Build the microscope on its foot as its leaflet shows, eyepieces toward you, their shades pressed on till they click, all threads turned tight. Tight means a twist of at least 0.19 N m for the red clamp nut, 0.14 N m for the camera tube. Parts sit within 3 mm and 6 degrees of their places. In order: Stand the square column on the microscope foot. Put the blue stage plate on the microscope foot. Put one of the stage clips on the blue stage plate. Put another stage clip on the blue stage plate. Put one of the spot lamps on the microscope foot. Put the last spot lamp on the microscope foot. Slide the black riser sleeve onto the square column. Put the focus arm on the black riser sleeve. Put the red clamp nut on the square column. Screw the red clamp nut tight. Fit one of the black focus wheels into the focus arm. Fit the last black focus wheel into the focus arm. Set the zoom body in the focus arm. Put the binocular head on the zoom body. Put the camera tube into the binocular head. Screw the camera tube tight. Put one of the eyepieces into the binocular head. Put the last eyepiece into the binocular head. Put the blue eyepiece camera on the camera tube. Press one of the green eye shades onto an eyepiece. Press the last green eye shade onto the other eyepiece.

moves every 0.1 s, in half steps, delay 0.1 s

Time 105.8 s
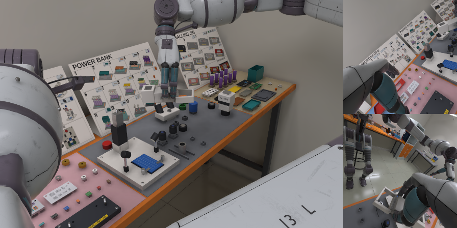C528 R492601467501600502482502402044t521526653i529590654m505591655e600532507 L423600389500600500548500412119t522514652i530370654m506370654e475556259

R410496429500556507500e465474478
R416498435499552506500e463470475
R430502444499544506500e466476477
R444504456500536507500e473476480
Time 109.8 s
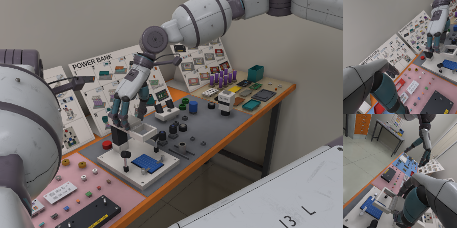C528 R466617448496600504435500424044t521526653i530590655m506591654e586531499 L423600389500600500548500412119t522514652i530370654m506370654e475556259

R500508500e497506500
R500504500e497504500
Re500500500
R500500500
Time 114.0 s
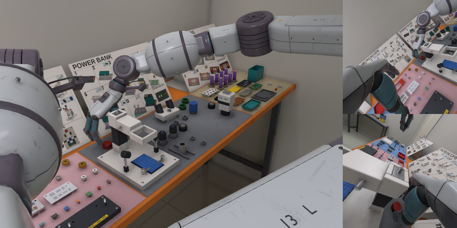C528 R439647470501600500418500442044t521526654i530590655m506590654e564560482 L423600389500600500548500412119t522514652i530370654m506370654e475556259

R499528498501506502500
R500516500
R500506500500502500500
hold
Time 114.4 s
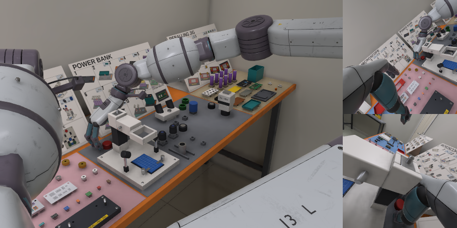C528 R438652470500600500416500445044t521526654i530590655m506590654e565562482 L423600389500600500548500412119t522514652i530370654m506370654e475556259

Rt500503499i500498500m500498500
Rt500507499i500495500m500495500
Rt500510500i500492500m500492500
Rt500511500i500490500m500490500
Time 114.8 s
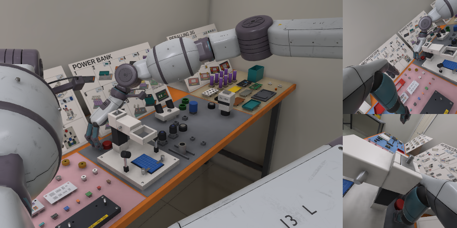C528 R438652470500600500416500446039t521528653i530588655m506588654e564562482 L423600389500600500548500412119t522514652i530370654m506370654e475556259

Rt500499500i500499500m500499500
Rt500503499i500497499m500499499
Rt501510497i500494498m500498498
Rt502516496i500490497m500495498
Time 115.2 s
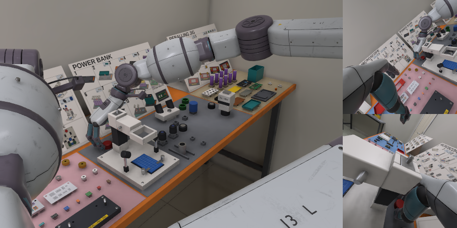C528 R438652470500600500416500446028t521534653i530582654m506582654e564562482 L423600389500600500548500412119t522514652i530370654m506370654e475556259

Rt501512497i500493498m500496499
Rt501509498
hold
hold
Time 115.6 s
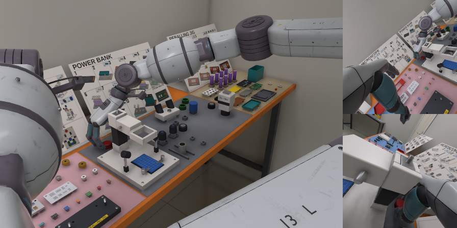C528 R438652470500600500416500446025t522535653i530581654m506582654e564562482 L423600389500600500548500412119t522514652i530370654m506370654e475556259

R500482500e500478503
R500458500e504466509
R500424500t501510498e509448516
R502402499e510438517
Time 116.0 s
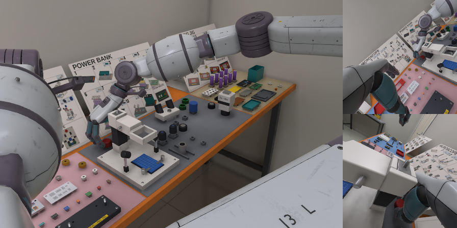C528 R438648470500600500416500446025t522535653i530581654m506582654e565559483 L423600389500600500548500412119t522514652i530370654m506370654e475556259

R500380500e512426516
R500374500e511422512
R500372500e511426509
R505376497499494498500e512436506
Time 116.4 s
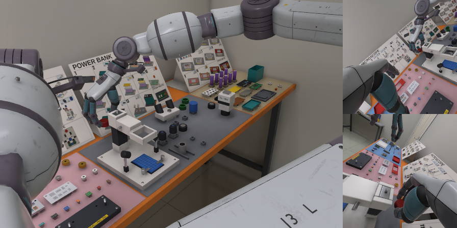C528 R438626471500600500416500446025t522535653i530581654m506582654e567544486 L423600389500600500548500412119t522514652i530370654m506370654e475556259

R524394485500476500500t500510497e515454511
R545420473502456499500t501512497i499492498m500495499e518472512
R556456465502444499500t501514496i499491498e515494511
R558486464500442500500e509508509
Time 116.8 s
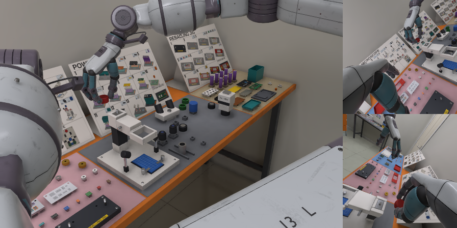C528 R443604468500600501425500433025t521535653i530581654m505582654e571534488 L423600389500600500548500412119t522514652i530370654m506370654e475556259

R548510471500452500500t501515496i500490498m501494498e506522508
R534516478500464500500e500520503
R521532485500478497500e493524497
R505528494e495518496
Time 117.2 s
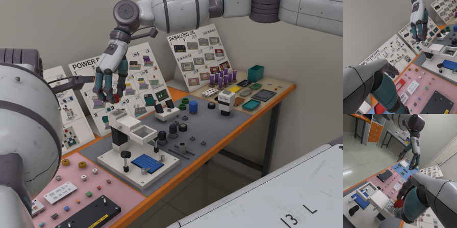C528 R453604461498600501454500411025t521536653i530580655m506581654e573537490 L423600389500600500548500412119t522514652i530370654m506370654e475556259

R502520499t501512497i499492498m500495498e496512498
Rt500510498i499494498e500506500
hold
R500500500
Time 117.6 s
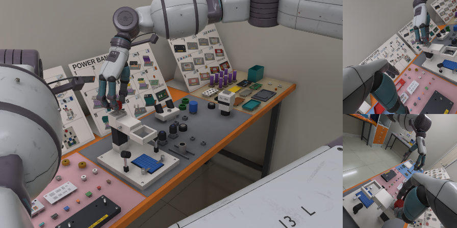C528 R453607460499600502455501410025t521535653i530580655m506581654e572538490 L423600389500600500548500412119t522514652i530370654m506370654e475556259

Rm501496499
R500502500497500500500
R503504500
R502506503499500498500
